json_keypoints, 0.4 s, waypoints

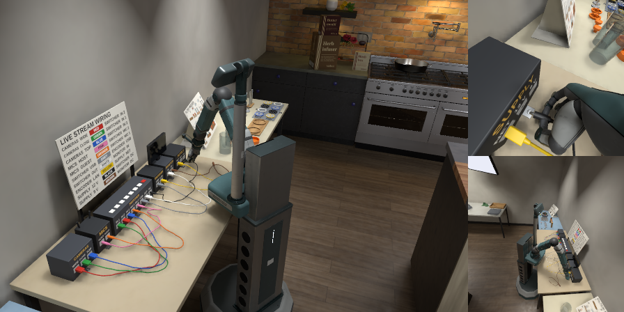R 559 19 885, 9 56 -82, 43 -77 -48, 2, tips 18 33 107, 21 55 109, 7 45 62. Base. Camera -1133 1162 2043, 65 -59 -48, -66 -75 3
{"arm": {"points": [548.5, -48.6, 983.3, 554.1, 27.3, 889.8, 563.5, 10.6, 879.3], "thumb": [17.9, 33.2, 106.8], "index": [21.0, 54.9, 108.9], "middle": [6.7, 45.2, 62.1]}, "base": [0.0, 0.0, 0.000]}

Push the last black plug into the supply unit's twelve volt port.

{"arm": {"points": [547.8, -48.3, 983.2, 555.5, 27.2, 889.6, 563.9, 11.8, 880.1], "thumb": [17.0, 36.0, 104.0], "index": [20.6, 44.3, 102.1], "middle": [6.7, 44.5, 62.2]}, "base": [0.1, 0.0, 0.000]}
